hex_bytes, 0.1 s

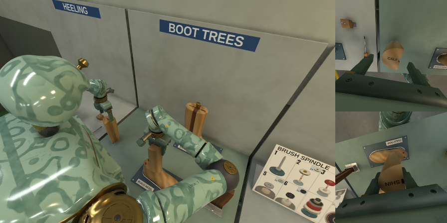R -25 619 418, 0 100 0, -86 0 51, 52. L -352 678 697, 0 100 0, 76 0 -65, 94. Base. Camera 917, 2 67 74, 100 -3 0

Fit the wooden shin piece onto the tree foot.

80A7FF81D8008008009D580080080080080080025F800800800
